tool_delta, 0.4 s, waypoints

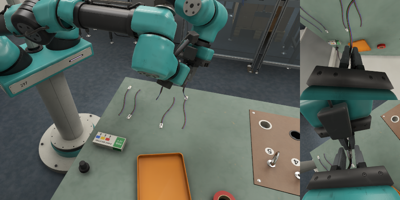R 89 390 504, 45 70 55, 77 1 -64, 26. L 112 413 534, -32 87 -38, 76 0 -65, 9. Camera 1400, -1 70 72, 100 1 0

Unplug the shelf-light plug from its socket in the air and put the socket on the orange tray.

R499499502500500500474 L500500500500500500491
